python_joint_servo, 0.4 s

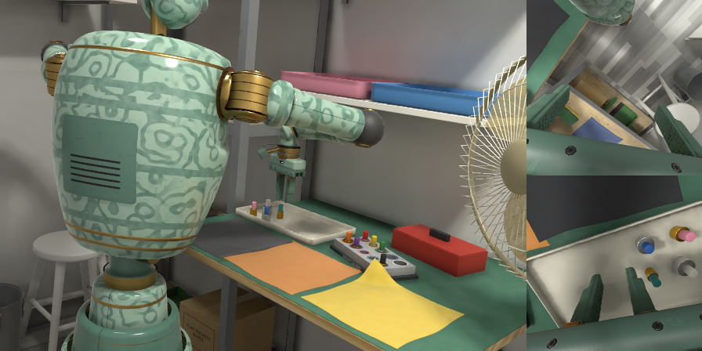R joints 82 54 -88 114 -135 99 -117, 443 -239 94, 0 1 -100, 54 84 1, 31. L joints 108 49 -91 138 132 -108 124, 341 169 233, 0 0 -100, 0 100 0, 110. Torso joints 280. Base. Camera -1096 -669 519, 93 30 -22, 33 -94 8
right.servo_j([1.433, 0.936, -1.539, 1.985, -2.354, 1.732, -2.036])
right.gripper.move(0.031)
left.servo_j([1.888, 0.849, -1.594, 2.405, 2.307, -1.894, 2.163])
left.gripper.move(0.110)
torso.move(0.280)
base.move(0.000, 0.000, 0.000)

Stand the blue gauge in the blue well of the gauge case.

right.servo_j([1.416, 0.762, -1.559, 1.883, -2.380, 1.717, -2.006])
left.servo_j([1.888, 0.849, -1.593, 2.405, 2.307, -1.893, 2.162])
